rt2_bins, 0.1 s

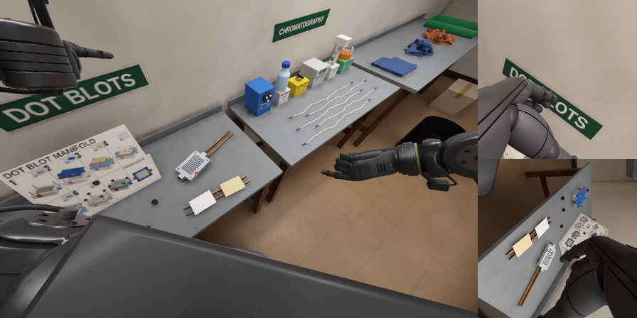R 401 -200 385, 66 29 -70, -59 78 -24, 61, tips 13 -11 103, 13 89 104, 5 36 62, -8 34 56, -18 33 50. L 425 431 579, 89 9 -45, 12 -99 4, 81, tips 13 10 103, 18 -89 104, 3 -89 105, -11 -90 102, -24 -88 86. Base. Camera 121 16 747, 54 12 -83, 22 -98 0

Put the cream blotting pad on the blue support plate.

0 128 128 128 130 130 126 62 128 128 128 128 128 128 128 128 128 128 128 128 128 128 128 128 128 128 128 128 128 0 128 128 128 128 128 128 128 128 128 128 128 128 128 128 128 128 128 128
